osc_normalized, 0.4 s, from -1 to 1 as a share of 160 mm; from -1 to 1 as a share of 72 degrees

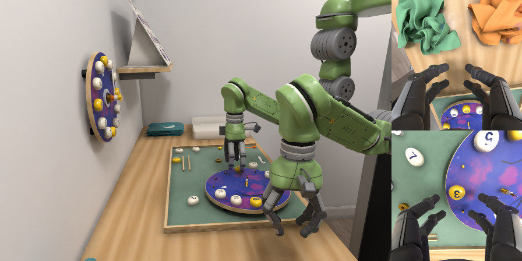R 462 -84 77, 0 0 -100, 1 100 0, 73, tips 19 -40 148, 18 49 147, -18 31 147, -18 -31 147. L 432 339 122, 0 0 -100, 98 -18 0, 29, tips 19 23 147, 18 -23 146, -18 -23 146, -18 22 146. Base. Camera 643 784 463, -5 -96 -29, -100 6 -2

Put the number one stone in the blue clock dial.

[0.217, -0.466, 0.002, 0.003, -0.032, 0.164, 0.01, 0.004, 0.010, -0.002, 0.000, -0.061, 0.001, 0.000, 0.000, 0.000, 0.000, 0.000, 0.000, -0.002, 0.000, 0.001, 0.000, 0.000, 0.000, 0.54, 0.000, 0.000, 0.000, 0.000, 0.000, 0.000, 0.000, 0.000, 0.000, 0.000, 0.000, 0.000, 0.000, 0.000, 0.000]
